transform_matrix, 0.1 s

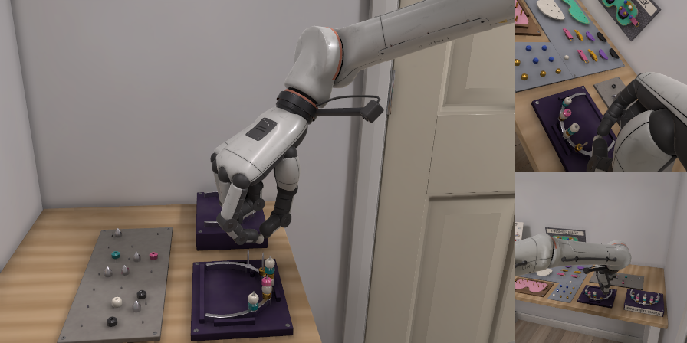R 483 -277 72, 2 -1 -100, 97 24 1, 0, tips 25 52 155, 26 80 157, 9 64 89, -14 60 80, -31 59 73. Base. Camera 737 351 440, -35 -87 -36, -93 37 1
matrix: -0.242 0.970 0.017 0.483 0.970 0.242 -0.013 -0.277 -0.017 0.014 -1.000 0.072; gripper: 0.000; thumb: 0.025 0.052 0.155; index: 0.026 0.080 0.157; middle: 0.009 0.064 0.089; ring: -0.014 0.060 0.080; little: -0.031 0.059 0.073
base: 0.000 0.000 0.000

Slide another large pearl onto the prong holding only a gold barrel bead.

matrix: -0.244 0.970 0.004 0.479 0.970 0.244 -0.005 -0.275 -0.005 0.002 -1.000 0.069; thumb: 0.026 0.059 0.152; index: 0.027 0.074 0.154; ring: -0.014 0.061 0.080
